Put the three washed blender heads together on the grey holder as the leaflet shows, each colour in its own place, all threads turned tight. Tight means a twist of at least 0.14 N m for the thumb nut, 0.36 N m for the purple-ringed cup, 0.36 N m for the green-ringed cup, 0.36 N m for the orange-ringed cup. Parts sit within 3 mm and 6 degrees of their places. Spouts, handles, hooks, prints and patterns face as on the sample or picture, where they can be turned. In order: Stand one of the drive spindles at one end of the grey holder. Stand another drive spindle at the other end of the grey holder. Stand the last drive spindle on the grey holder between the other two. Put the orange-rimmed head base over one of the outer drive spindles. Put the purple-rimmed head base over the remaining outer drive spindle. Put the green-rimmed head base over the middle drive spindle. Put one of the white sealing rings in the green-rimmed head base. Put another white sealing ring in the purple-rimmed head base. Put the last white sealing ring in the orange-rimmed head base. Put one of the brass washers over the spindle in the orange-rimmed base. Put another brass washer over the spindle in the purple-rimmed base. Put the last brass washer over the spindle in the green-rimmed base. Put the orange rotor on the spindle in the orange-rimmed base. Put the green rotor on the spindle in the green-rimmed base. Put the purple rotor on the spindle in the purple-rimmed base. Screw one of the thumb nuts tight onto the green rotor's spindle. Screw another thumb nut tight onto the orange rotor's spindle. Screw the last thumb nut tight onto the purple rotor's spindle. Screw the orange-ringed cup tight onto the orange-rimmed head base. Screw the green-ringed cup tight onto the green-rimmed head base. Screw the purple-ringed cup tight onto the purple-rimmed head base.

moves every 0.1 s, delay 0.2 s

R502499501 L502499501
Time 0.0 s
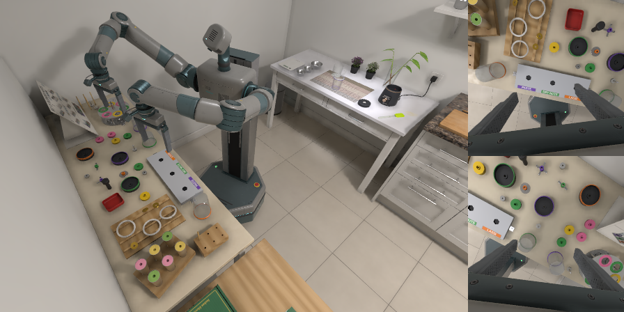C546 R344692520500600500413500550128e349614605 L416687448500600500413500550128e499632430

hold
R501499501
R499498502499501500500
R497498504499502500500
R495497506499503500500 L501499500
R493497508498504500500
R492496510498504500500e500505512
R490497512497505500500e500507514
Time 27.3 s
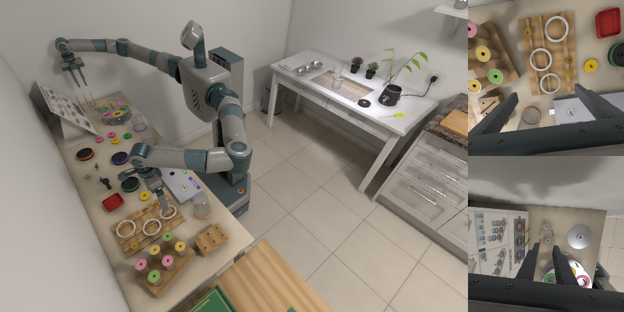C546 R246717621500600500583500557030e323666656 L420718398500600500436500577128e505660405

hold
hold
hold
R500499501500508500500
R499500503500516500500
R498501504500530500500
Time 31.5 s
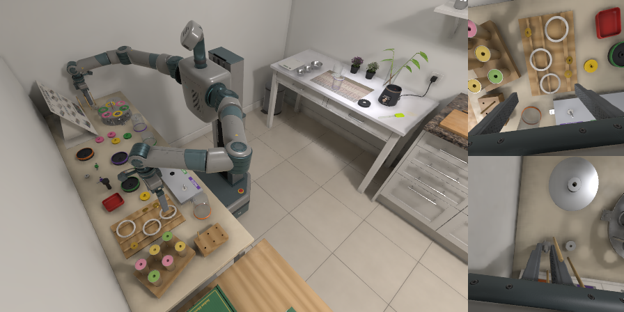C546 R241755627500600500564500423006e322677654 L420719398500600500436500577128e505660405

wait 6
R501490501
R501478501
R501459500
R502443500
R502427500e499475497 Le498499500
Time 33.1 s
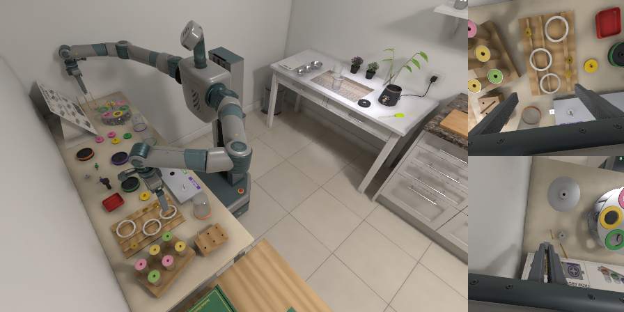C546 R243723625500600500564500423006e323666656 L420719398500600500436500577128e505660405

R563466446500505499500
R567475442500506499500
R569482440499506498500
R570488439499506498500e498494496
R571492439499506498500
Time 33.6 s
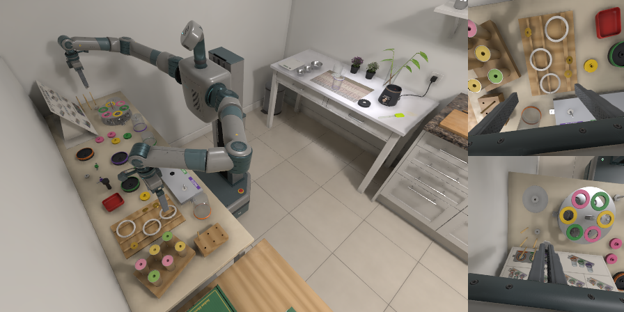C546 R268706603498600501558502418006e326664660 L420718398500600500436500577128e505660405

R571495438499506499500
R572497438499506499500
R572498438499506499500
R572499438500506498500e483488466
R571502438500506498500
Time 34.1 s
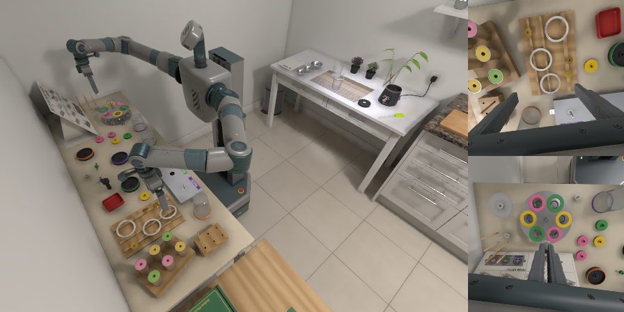C546 R292704581498600501551501414006e323662655 L421719398500600500436500577128e505660405

R571508439500506498500
R570516440499506499500
R570522440499505499500
R569525440499505498500e481494435
R569526441499505498500
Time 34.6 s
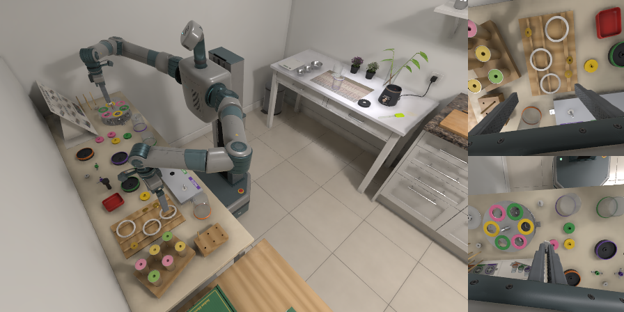C546 R319706557498600501544502410006e315657637 L421719398500600500436500577128e505660405

R569527441499506498500
R570527441499506499500
R570528441499506499500
R569528441499506499500e501501406
R569528442499506499500
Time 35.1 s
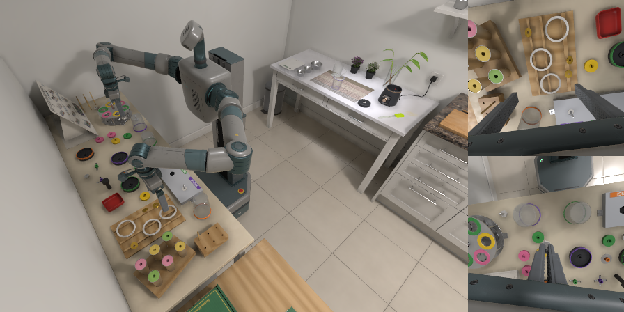C546 R346716534499600501537501407006e310656606 L421719398500600500436500577128e505660405

R568529443499505499500
R568531443499505499500
R566533444499505499500
R565534445499506499500
R560533449499505499500
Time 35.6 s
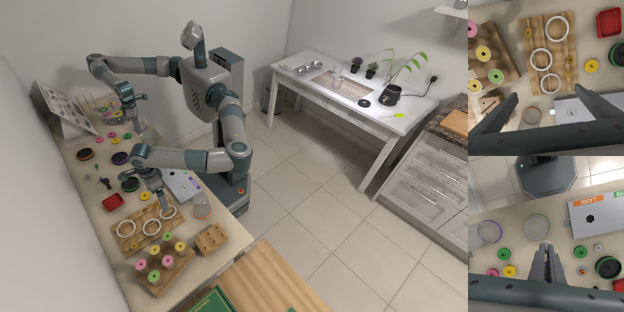C546 R372728510499600501530501405006e316658568 L421719398500600500436500577128e505660405

R554530455499505499500e534519433
R543524465
R531518475499503499500
R518511486
hold
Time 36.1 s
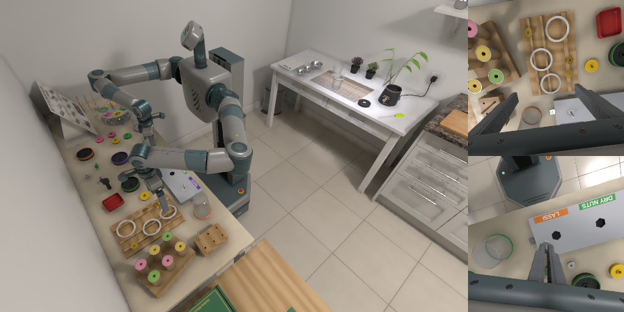C546 R394740492499600501524501403006e328665542 L421719397500600500436500577128e505660405

R504501498
hold
R501499501
hold
hold
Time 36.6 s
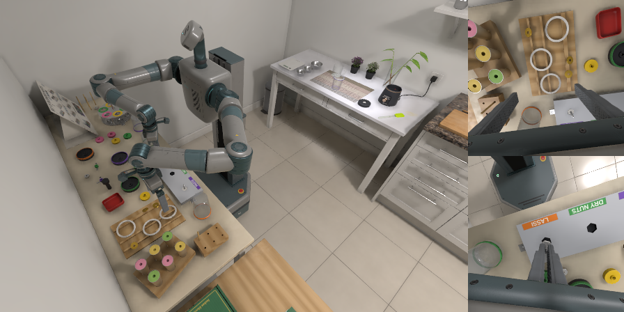C546 R397742489500600500522500403006e330666540 L421719398500600500436500577128e505660405

hold
R499499502
R498499503
hold
hold
hold
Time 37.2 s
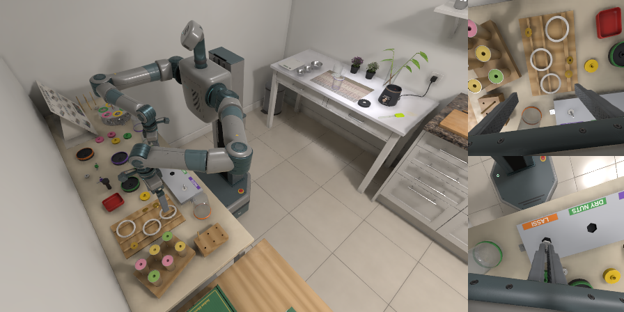C546 R397742489500600500523500403006e329666540 L421719398500600500436500577128e505660405

hold
R501508500500499500500
R501515500500498500500
R501520500
R500518500499498500500
R500515500
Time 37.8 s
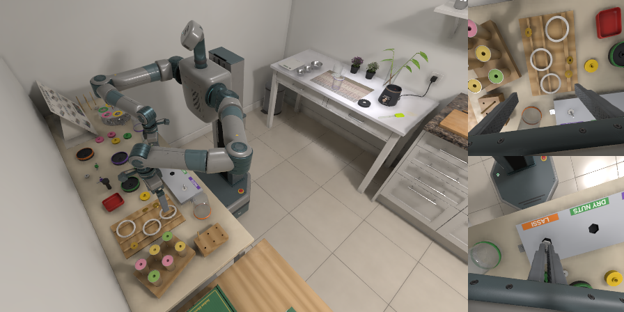C546 R397747489500600501524501403006e330669540 L421719398500600500436500577128e505660405

R500512500
R501510501
R501509501
R500507501
hold
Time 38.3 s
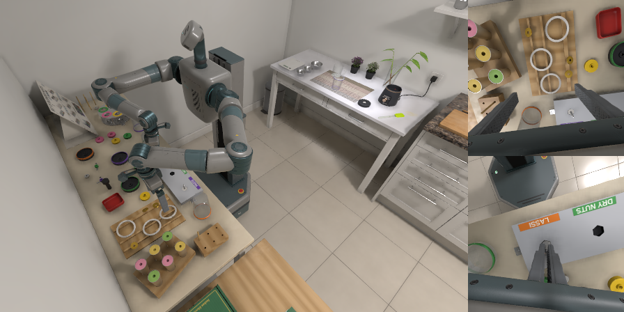C546 R397751489500600500525500403006e330673540 L421719398500600500436500577128e505660405

hold
hold
hold
R500500502500500500519
hold
hold
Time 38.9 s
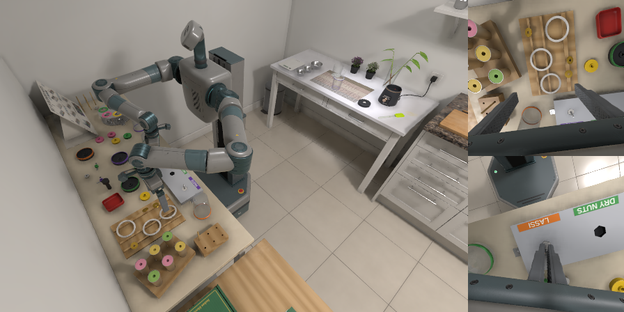C546 R397752489500600500525500403018e330673540 L421719398500600500436500577128e505660405

hold
R500497501
R500489501
R500479502
R497463505
R491451512500501500505
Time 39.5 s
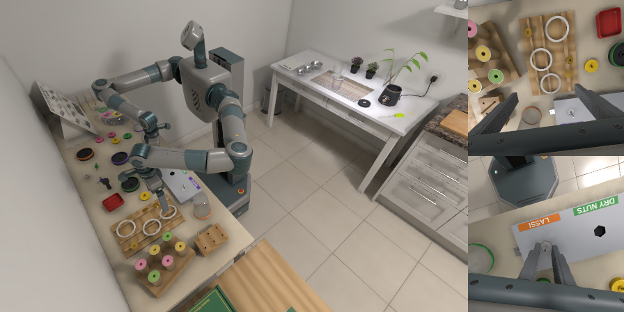C546 R397749489500600500525500403025e330672540 L421719398500600500436500577128e505660405

R477449528
R463455545500502500500
R452463558e465474572
R447470565500502500500e466479582
R445474567501502500500e469487588
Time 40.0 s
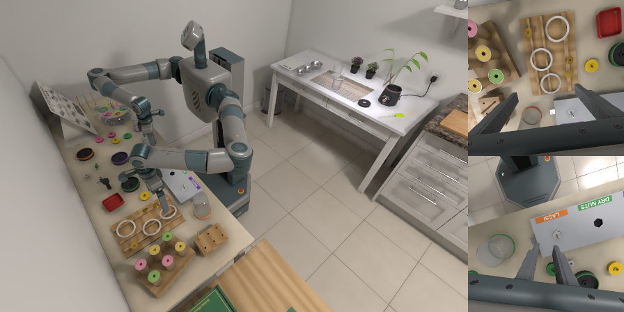C546 R387732500500600500523500403030e321660555 L421719398500600500436500577128e505660405

R444478569501502500500e474494594
R443481569501502500500e480497599
R443484570501503501500e486499603
R442487570e494503604
R442490571501503500500e502509604
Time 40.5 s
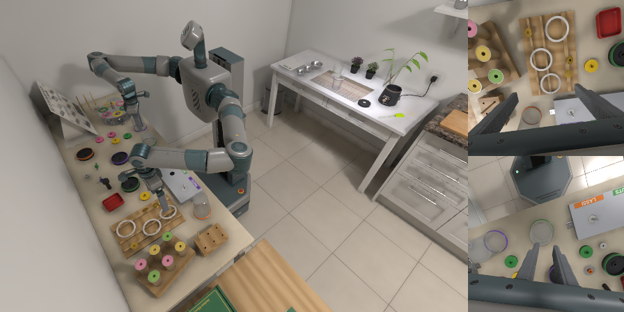C546 R362723529500600499520499402030e311656593 L421719398500600500436500577128e505660405

R442496571e509515604
R442501571501502500500e517516599
R442507571501502501500
R444512569501503501500
R450521562
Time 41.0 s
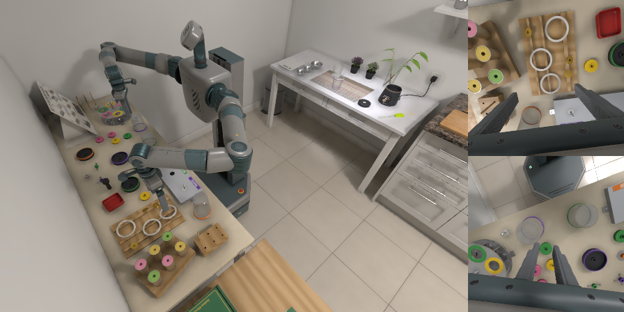C546 R338722556500600500517500401030e314661635 L421719398500600500436500577128e505660405

R458527552
R469528538500501501500
R479524525500501501500
R489516514
R495508507
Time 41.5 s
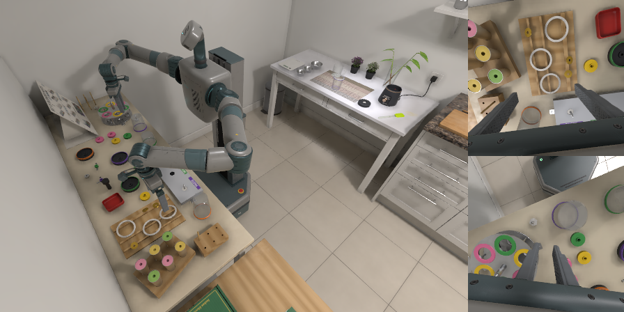C546 R324731573500600500515500401030e324669658 L420718398500600500436500577128e505660405

hold
hold
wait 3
R502499500
R502499499
hold
